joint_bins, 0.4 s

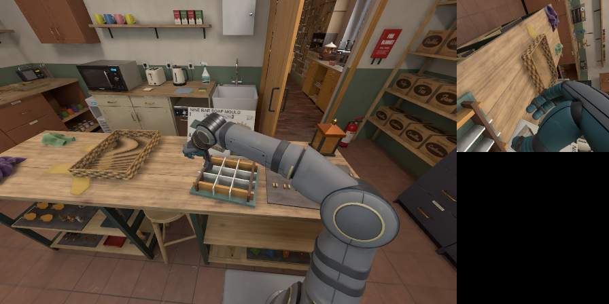R joints 29 26 88 88 -37 49 -27, 445 311 275, 45 -14 -88, 19 98 -6, 36, tips 13 15 104, 18 63 105, 4 63 105. Torso joints 522. Base. Head 5 39. Camera 25 166 646, 78 6 -63, 8 -100 0

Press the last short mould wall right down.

129 127 129 128 128 128 128 113 128 128 128 128 128 128 128 128 128 128 128 128 128 128 128
